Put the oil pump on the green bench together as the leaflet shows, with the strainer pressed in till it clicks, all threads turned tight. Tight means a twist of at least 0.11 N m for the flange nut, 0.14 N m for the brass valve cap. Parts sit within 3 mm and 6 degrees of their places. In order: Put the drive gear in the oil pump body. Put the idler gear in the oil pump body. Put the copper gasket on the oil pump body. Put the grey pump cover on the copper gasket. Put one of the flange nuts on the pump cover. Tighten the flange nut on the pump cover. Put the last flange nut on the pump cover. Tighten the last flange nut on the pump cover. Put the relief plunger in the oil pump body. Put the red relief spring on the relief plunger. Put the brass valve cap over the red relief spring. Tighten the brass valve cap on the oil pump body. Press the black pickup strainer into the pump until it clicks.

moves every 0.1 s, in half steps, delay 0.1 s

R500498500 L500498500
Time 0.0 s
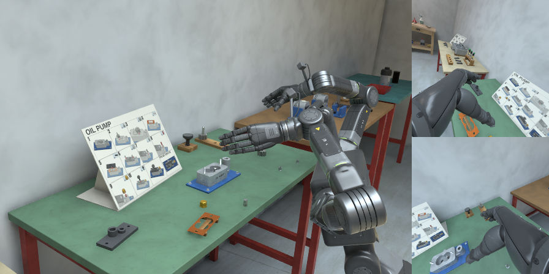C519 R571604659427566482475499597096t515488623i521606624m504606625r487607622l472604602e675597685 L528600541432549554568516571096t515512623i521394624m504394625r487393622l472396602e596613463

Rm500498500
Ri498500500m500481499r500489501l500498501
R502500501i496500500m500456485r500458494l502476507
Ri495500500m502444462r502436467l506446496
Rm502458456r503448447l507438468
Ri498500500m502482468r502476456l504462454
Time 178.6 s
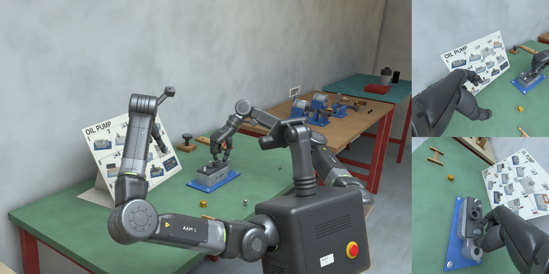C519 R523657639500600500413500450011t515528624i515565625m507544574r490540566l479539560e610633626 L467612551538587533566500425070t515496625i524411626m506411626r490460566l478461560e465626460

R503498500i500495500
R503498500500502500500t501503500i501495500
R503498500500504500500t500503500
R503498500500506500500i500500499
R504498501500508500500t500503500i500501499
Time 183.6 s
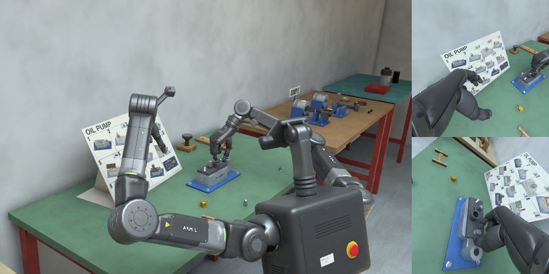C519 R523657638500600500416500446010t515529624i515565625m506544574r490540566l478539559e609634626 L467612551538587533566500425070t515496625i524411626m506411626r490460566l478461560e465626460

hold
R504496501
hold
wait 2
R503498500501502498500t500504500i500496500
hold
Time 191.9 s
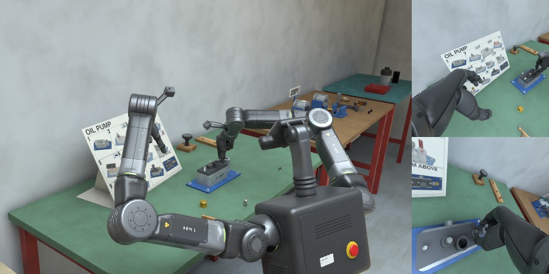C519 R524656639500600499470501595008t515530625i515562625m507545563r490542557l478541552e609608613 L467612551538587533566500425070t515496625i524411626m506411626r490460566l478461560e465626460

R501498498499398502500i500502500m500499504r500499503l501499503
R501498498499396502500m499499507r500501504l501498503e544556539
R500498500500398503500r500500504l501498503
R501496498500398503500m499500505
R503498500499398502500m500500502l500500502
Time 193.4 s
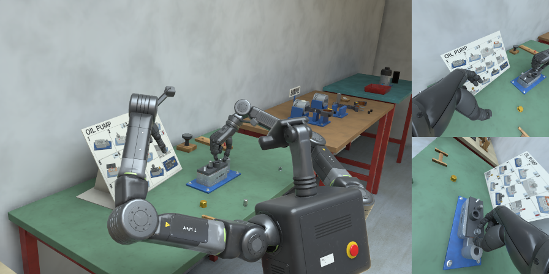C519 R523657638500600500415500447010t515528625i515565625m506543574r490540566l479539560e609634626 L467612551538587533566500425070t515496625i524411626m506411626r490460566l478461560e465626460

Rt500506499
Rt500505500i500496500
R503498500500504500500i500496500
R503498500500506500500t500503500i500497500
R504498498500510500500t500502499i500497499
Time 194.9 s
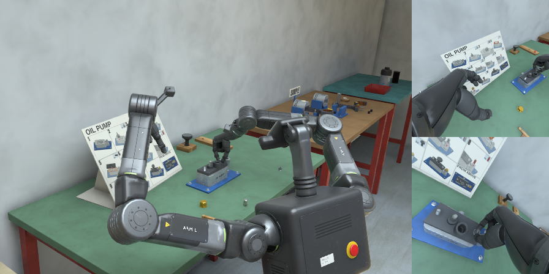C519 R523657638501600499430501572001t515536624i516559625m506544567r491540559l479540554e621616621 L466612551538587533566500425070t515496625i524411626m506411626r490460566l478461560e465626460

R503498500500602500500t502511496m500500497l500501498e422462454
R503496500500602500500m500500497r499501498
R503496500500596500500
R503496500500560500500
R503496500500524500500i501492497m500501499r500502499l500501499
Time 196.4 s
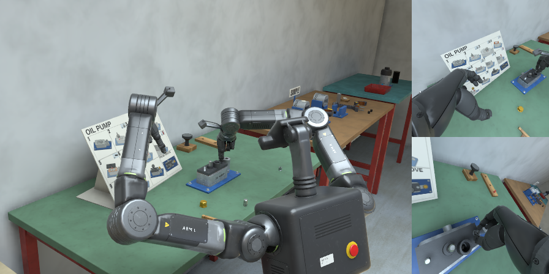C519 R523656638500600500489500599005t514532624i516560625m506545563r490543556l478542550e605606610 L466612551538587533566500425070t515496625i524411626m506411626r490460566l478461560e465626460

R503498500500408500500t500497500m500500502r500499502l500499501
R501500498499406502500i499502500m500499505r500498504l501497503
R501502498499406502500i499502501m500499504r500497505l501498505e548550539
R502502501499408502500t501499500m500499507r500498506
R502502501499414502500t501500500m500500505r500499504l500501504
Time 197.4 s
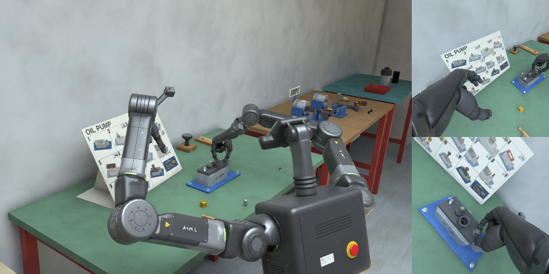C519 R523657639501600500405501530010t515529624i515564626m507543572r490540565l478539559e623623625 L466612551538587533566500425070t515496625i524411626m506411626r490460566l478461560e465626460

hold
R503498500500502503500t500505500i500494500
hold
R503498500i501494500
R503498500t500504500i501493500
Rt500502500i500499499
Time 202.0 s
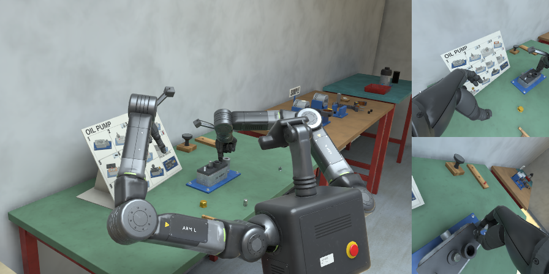C519 R523657638500600501522499598000t514536623i516557625m507545563r490543556l478541551e598607608 L466612551538587533566500425070t515496625i524411626m506411626r490460566l478461560e465626460

R502496501500502500500
R502496501498508499500e485500490
R503498500500518500500
R503496500500522500500
R502496501500520500500
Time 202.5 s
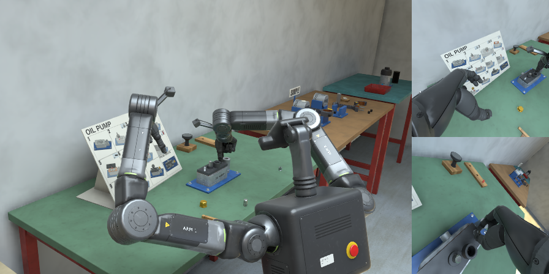C519 R523658638500600501528499596000t515536623i516557625m507545563r490543556l478541551e596607606 L466612551538587533566500425070t515496625i524411626m506411626r490460566l478461560e465626460

R502496501500514500500
hold
hold
R503496500499498502500t510531485i507469484
R503496500499496502500t504512496i502489496
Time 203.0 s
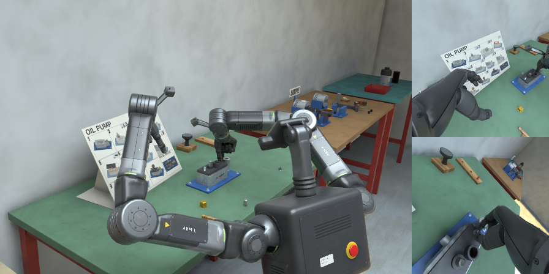C519 R523657638500600501537499593000t514536623i516557625m507545563r490543556l478541551e593608605 L466612551538587533566500425070t515496625i524411626m506411626r490460566l478461560e465626460

R503496500500490500500t500499500i500501500
R503494500500478500500t500499500
R503492500500446500500t500499500i499502500
R503492500500414500500t501499500i500502500e576494535
R504494501500396500500t501495500i500506500m500499502r500499501l500499501e589506544
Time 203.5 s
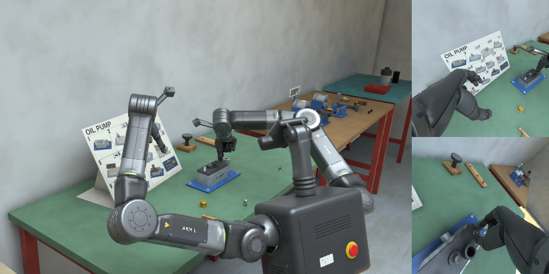C519 R523657638500600501518499598004t514533624i516559625m507545563r490543556l478541551e599607608 L466612551538587533566500425070t515496625i524411626m506411626r490460566l478461560e465626460

R503496500499392502500t501495500i500506500m500501504r500499502l501498503
R503500500499390502500i499504500m500500505r500498506l500498505e580540550
R501500498499392502500t500499500i499501500m500497505r500499504l500499503
R501498498500394500500t500501500m499498505r500497504l500500502
R501498498499396502500m499500503r500498503l501500502
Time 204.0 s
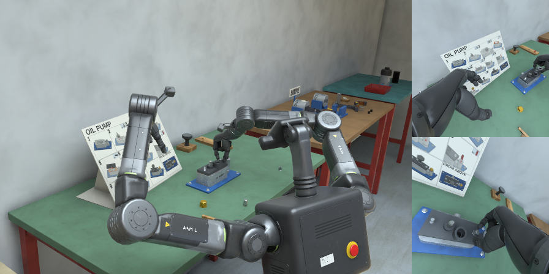C519 R523656638500600500431500572012t515528624i515565625m507545568r490541560l478539555e620613619 L467612551538587533566500425070t515496625i524411626m506411626r490460566l478461560e465626460

R502500501499396502500m499501504r500499503e499584539 Le500500500
R502502501499396502500m500500502r500500502
R503504500499396502500m500500502r500500502l500500502
R501502498499396502500m500500502r500500502
R501502498499426502500r500501501l500500502
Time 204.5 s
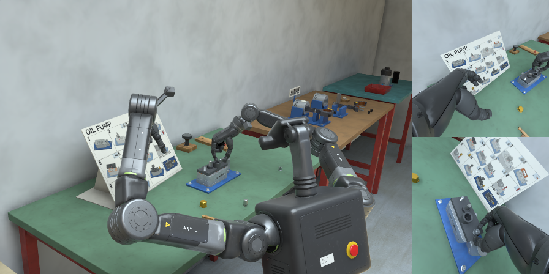C519 R523657639500600500401500488010t515529624i515565625m506544573r490539564l479539557e619632627 L466612551538587533566500425070t515496625i524411626m506411626r490460566l478461560e465626460

R502502497500468500500m500500501r500501501
R504498498
hold
R503498500500500500500t500501500i500499500
R503498500t500504500i500495500
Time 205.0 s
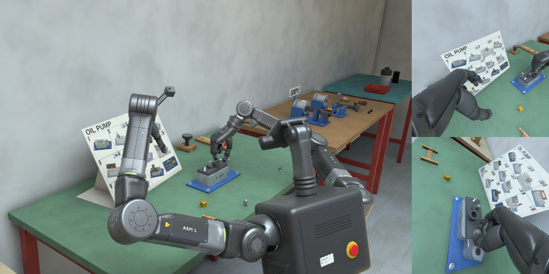C519 R523657638500600500410500456010t515529624i515565625m506544574r490540566l479539559e611635627 L467612551538587533566500425070t515496625i524411626m506411626r490460566l478461560e465626460

hold
R503496500t500504500i500495500
R504496501502500501500t500503500i500495500
Rt500503500i500499500
Rt500503500
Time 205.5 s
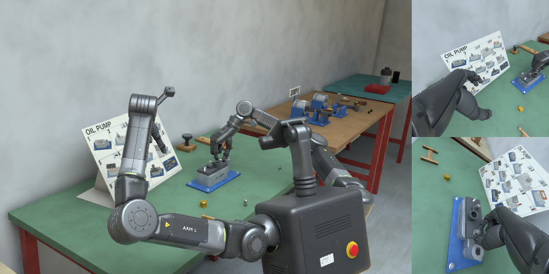C519 R523657638500600500410500456003t515533624i515560626m506544574r490540566l479539559e611635627 L466612551538587533566500425070t515496625i524411626m506411626r490460566l478461560e465626460

R503498500t500504500
Rt501511496i503484495m500500499r500500499l500500499
Rt503527488i506468485m500500497r500500497l500500497
Rt506539477i510457473l501500497
R504498498500502500500t506540476m500500497r500500497
R504496498500506500500i509458473m500500497r500500497l501501498
R504496498500512500500t505539477m500500497l501501498
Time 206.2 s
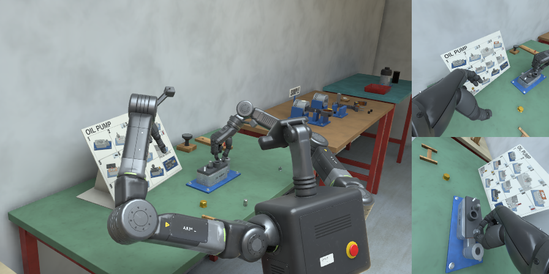C519 R523657639500600500410500457000t516537623i516558625m506544571r490540563l479539556e612635627 L466612551538587533566500425070t515496625i524411626m506411626r490460566l478461560e465626460

R504496498500516500500m500500497r500500497l500500498e512490501
R503496500500522500500m500500497r500500497l500500498
R503496500500526500500
R503496500500528500500m500500497r500501498l500501498
R503496500500528500500
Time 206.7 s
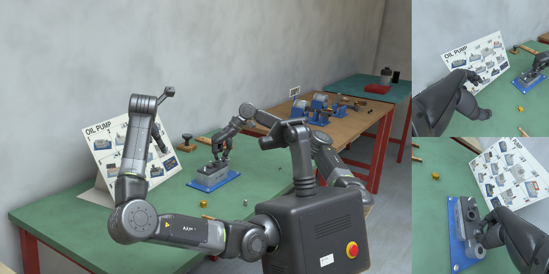C519 R523657638500600500403500474000t513538623i516558626m506544567r491540559l479540553e616633627 L467612551538587533566500425070t515496625i524411626m506411626r490460566l478461560e465626460

R503496500500528500500m500500497r499501498l500501498
R502496501502530501500
R502496501502530501500
R503496502500528500500t511539477m500501499r500502499e511482495
R503496502500520500500
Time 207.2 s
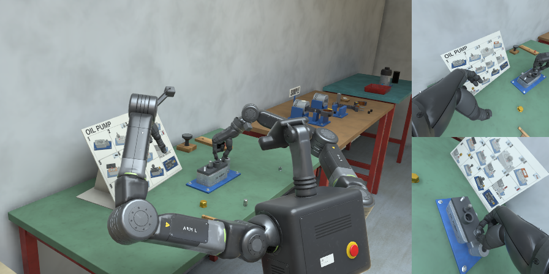C519 R523657638499600500400499500000t510538623i517558625m506544564r490541556l478541551e621631627 L467612551538587533566500425070t515496625i524411626m506411626r490460566l478461560e465626460

hold
Rt514538477l500501500
hold
hold
R503496502501508498500
R503496502501516498500t515539477i509459473
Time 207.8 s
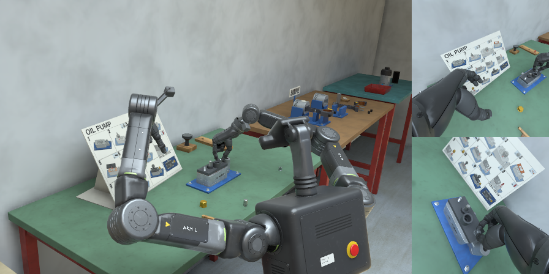C519 R523657638499600500400499506000t510538623i517558625m506545563r490543556l478542551e622629627 L466612551538587533566500425070t515496625i524411626m506411626r490460566l478461560e465626460

R503496502501514498500
hold
hold
R505496503502498501500t515535481i507464479
R505496503502496501500t507516495i502484494
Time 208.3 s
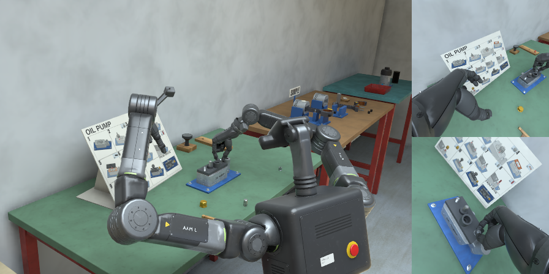C519 R523657638500600500401500514000t510538623i517557625m506545563r490543556l478542551e622628626 L466612551538587533566500425070t515496625i524411626m506411626r490460566l478461560e465626460

R505494503500490500500t500499500i500501500
R505492503500480500500
R503492502500460500500t500499500i500502500
R503496500501438498500t500498499i500501499
R503502500501426498500t500495500i499502499m500500501e447524499
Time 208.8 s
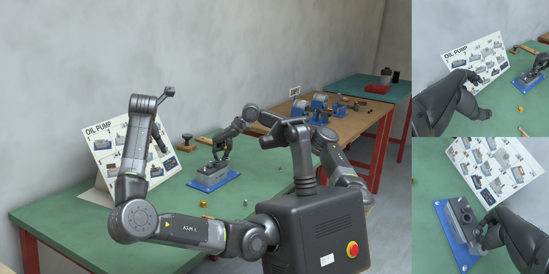C519 R523656639499600500400499498002t510536623i517561626m506545563r490543556l478542551e621630627 L467612551538587533566500425070t515496625i524411626m506411626r490460566l478461560e465626460

R503502500500430500500t503493500i499505499m500501503r500497503l500500503
R501500498499456502500t504494501i498506500m500499506r500498506l501498505
Rt504497501i499503500m500497506r500499505l501497506
Ri499499500m500499506r500500503l500499503
R506498499i500498500m500501504r500500502l500500502
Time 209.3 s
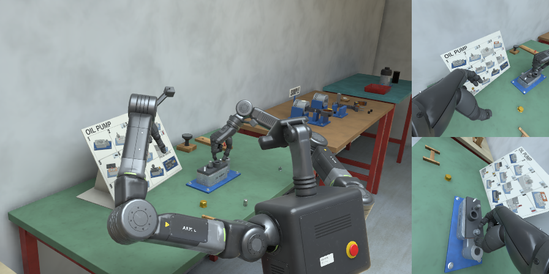C519 R523657639499600500411499454011t513529624i515567625m507544568r490540561l479540556e611634627 L466612551538587533566500425070t515496625i524411626m506411626r490460566l478461560e465626460

Rt501500500m500501503r500500502l500500502
Rm500500502r500500502
Rt501502500i500498500m500499502r500500503l501499502
Rt501504500i500496500
R500498500501502498500r500500502
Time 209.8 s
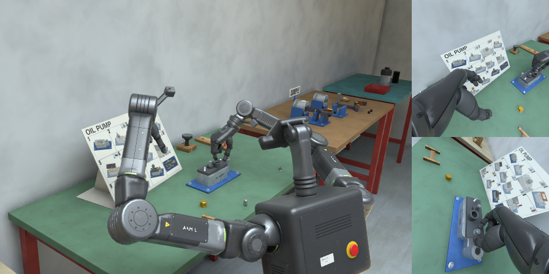C519 R523657639500600500411500454010t515529624i515565625m507544573r490540564l478540559e611635627 L466612551538587533566500425070t515496625i524411626m506411626r490460566l478461560e465626460

Rt500503500i500496500
R501498498500500500500t500503500i500496500
Ri501496500
Rt500503500i501495500
Rt501507498i502492497
Rt503524490i504476489m500500498r500500497l500500498
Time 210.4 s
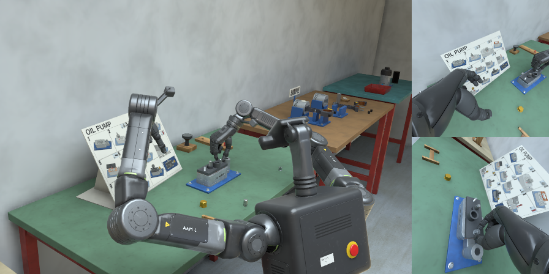C519 R523657639500600500411500454002t515534624i516560626m507543574r490540566l479539559e611634626 L466612551538587533566500425070t515496625i524411626m506411626r490460566l478461560e465626460

Rt505537480i507463478m500500497
Rt506540477i508461475m500500497r500500497l501500497
R504496498500504500500i508460474m500500497r500500497
R504496498500508500500m500500497r500500497l501501497
R504496498500512500500m500500497r500500497
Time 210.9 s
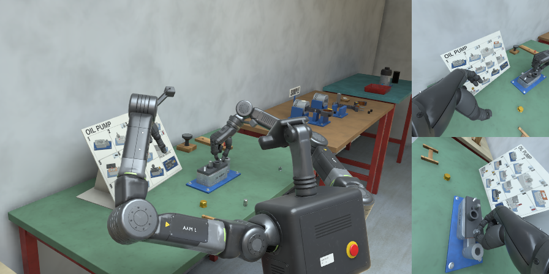C519 R523657639500600500410500456000t516537623i516558625m507543570r490540562l479539556e611634626 L467612551538587533566500425070t515496625i524411626m506411626r490460566l478461560e465626460

R504496498500516500500m500500497r500500497l500500498
R503496500500522500500m500500497l500500498
R503496500500526500500m500500497r500501497l500500498
R503496500500530500500e520484500
R503496500502532501500m500500497l500501498
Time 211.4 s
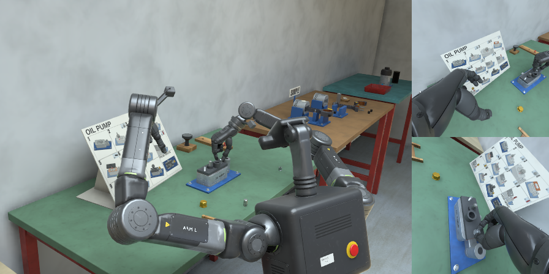C519 R523657638500600500404500473000t514537623i516558625m507544566r491541558l479540553e615634627 L467612551538587533566500425070t515496625i524411626m506411626r490460566l478461560e465626460

R503496500502532501500
R502496501500532500500m500501498r499501499
R503496502500532500500
R503496502500532500500
R503496502500520500500t512538477r500502499l500501500
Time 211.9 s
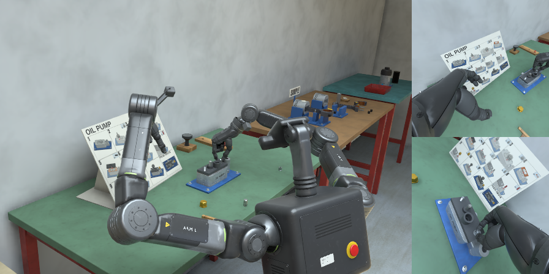C519 R523657638500600500400500502000t510538623i517557625m507544563r490542556l479541551e620630627 L466612551538587533566500425070t515496625i524411626m506411626r490460566l478461560e465626460

R503496502502508501500
Rt515538477i508462475
hold
hold
R503496502501510498500
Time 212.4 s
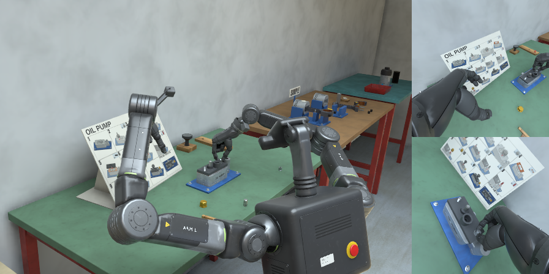C519 R523657638500600500400500508000t509538623i517557624m507545563r490543556l478542551e622629627 L467612551538587533566500425070t515496625i524411626m506411626r490460566l478461560e465626460

R503496502500518500500
R503496502500514500500t516539477i508462476
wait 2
Rt514530486i505470484
Rt505511497i501489496
Rt500499500i500501500
R505496503i500502500
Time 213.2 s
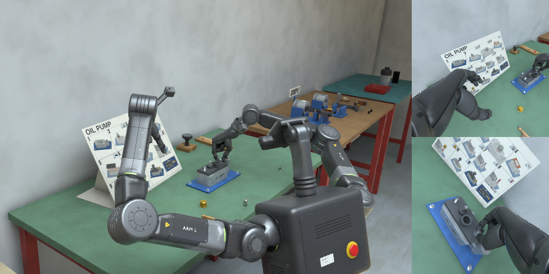C519 R523657638500600500401500517000t509537623i517557625m507545563r490543556l478542551e622628626 L466612551538587533566500425070t515496625i524411626m506411626r490460566l478461560e465626460

Rt501499500i500502500
R504494501t501498500i500501500
R503478500t501494500i499504500m500500502r500499501l500499501
R504460498t503494501i499505500m500499506r500499502l500500503
R502450497t504495501i498505500r500498506l500499503e487474488
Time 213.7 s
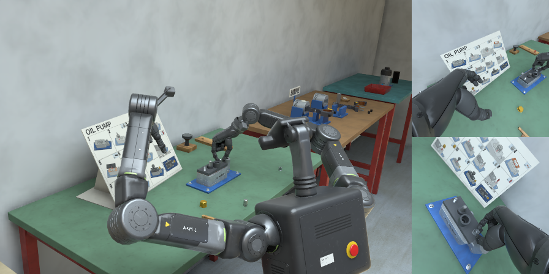C519 R523656639500600500401500517004t509534623i517562625m507545563r490543556l478542551e622627626 L467612551538587533566500425070t515496625i524411626m506411626r490460566l478461560e465626460

R502454497t504498501i499501500m499500506r500499504l501498506
R503470500m499500505r500498506
Rt502500500m499500505r500499505l500500503
Rl500500502
Rm500500502
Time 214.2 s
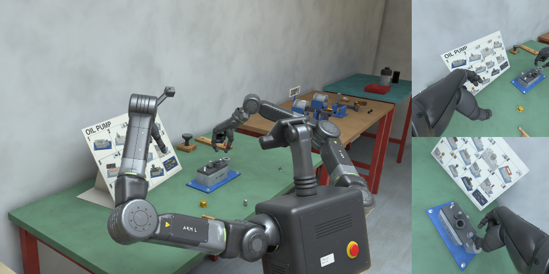C519 R523647639500600500401500517010t514529624i515565625m506543572r490540564l479539558e620623624 L466612551538587533566500425070t515496625i524411626m506411626r490460566l478461560e465626460

R504496498t500497500i499502500r500500501
R515496503493504503500l501500501
R529496511485506504500
R548498522475510507500i500501500
R562498527470514508500
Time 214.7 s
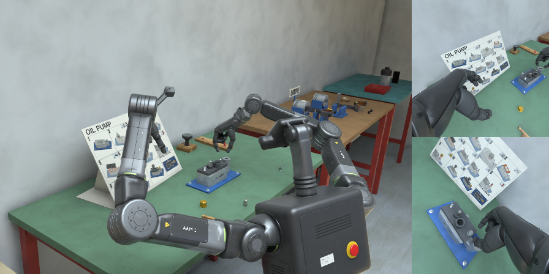C519 R525647639499600495402500519013t514527624i515567625m506543574r490540566l479539559e623624625 L466612551538587533566500425070t515496625i524411626m506411626r490460566l478461560e465626460

R577502530467518508500
R586504532469520510500e576528507
R598512538474524509500e588524501
R605518538481526506500
R608524538492526501500
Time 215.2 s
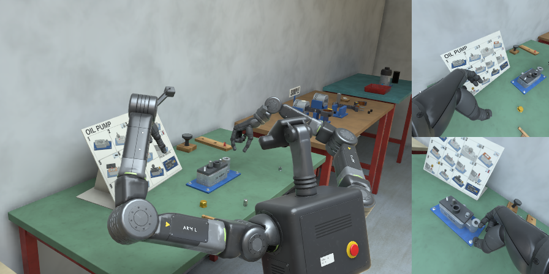C519 R545648647488595470407499536014t514526624i515567625m506543574r490540566l479539559e642631627 L467612551538587533566500425070t515496625i524411626m506411626r490460566l478461560e465626460

R605528538500524497500
R602534536507522493500
R599538534515522489500e576516473
R592540529523520485500e568510470
R583538525526518481500
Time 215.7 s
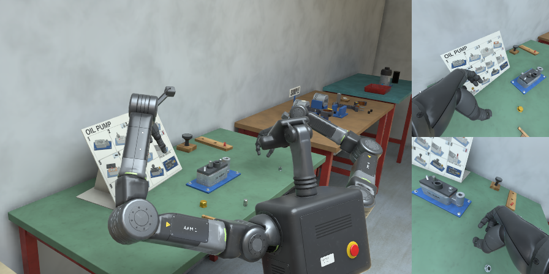C519 R572657657484595475417501555014t514526624i515567625m506543574r490540566l479539559e665638622 L467612551538587533566500425070t515496625i524411626m506411626r490460566l478461560e465626460

R568536519526514481500
R556532515524512480500
R539522511519508484500
R525514506514504488500
R513506502507502493500
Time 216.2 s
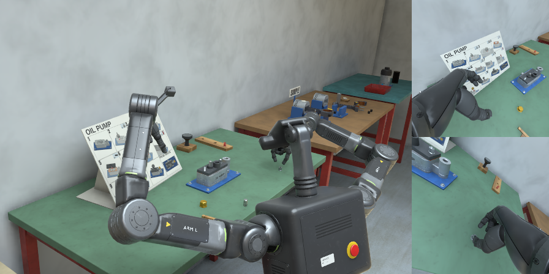C519 R589666663497600497424500565014t514526624i515567625m506543574r490540566l479539559e676641616 L467612551538587533566500425070t515496625i524411626m506411626r490460566l478461560e465626460

hold
hold
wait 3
R500498497
hold
hold
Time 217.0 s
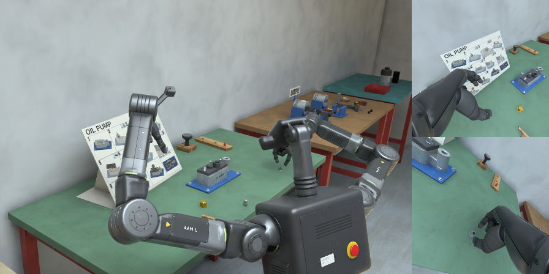C519 R590667663500600500425500566014t514526624i515567625m506543574r490540566l479539559e677642616 L467612551538587533566500425070t515496625i524411626m506411626r490460566l478461560e465626460

hold
R500512500
R500526500
R502532501
R503526500500502503500
hold
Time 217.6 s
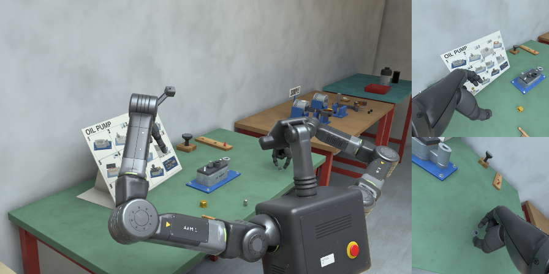C519 R590672664501600500425501566014t514526624i515567625m506543574r490540566l479539559e677643616 L467612551538587533566500425070t515496625i524411626m506411626r490460566l478461560e465626460

R501502498500500500500
hold
hold
Rt501502500i500498500
Rt501504500i500496500
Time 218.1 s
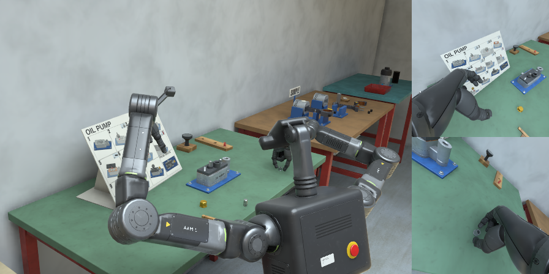C519 R590674664500600500425500566014t514526624i515567625m506543574r490540566l479539559e678644616 L467612551538587533566500425070t515496625i524411626m506411626r490460566l478461560e465626460

Ri500496500
R501498498t500503500i500496500
Rt500503500i500496500
Ri500496500
Rt500503500i501495500
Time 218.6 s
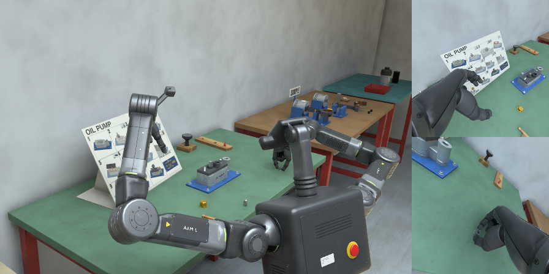C519 R590674664500600500425500566006t515531624i515562625m506543574r490540566l479539559e678644616 L467612551538587533566500425070t515496625i524411626m506411626r490460566l478461560e465626460

Rt500503500i501495500
Rt500503500i501495500
Rt500501500i500497499
Rt501506498i501493497m500500498r500500498l500500499
Rt501511496i502489495m500500497r500500497l500500497
